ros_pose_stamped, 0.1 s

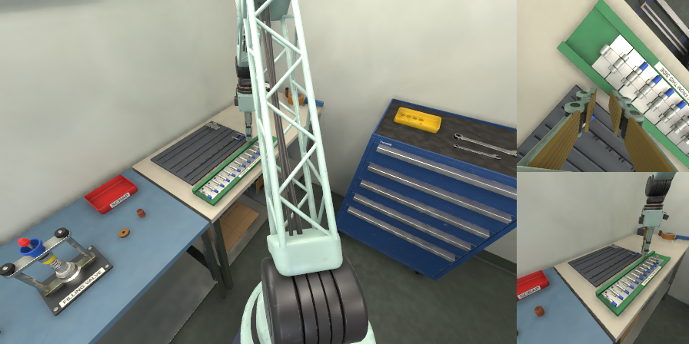R 622 -607 66, -1 0 -100, -59 81 0, 26. Camera 28 143 726, 42 -58 -70, -81 -58 0
pose: {position: {x: 0.6216, y: -0.6067, z: 0.0660}, orientation: {x: 0.309, y: -0.951, z: -0.001, w: 0.003}}
gripper: {position: 0.0257}

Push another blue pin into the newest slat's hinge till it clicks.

pose: {position: {x: 0.6442, y: -0.5982, z: 0.0621}, orientation: {x: 0.149, y: -0.989, z: 0.002, w: -0.001}}
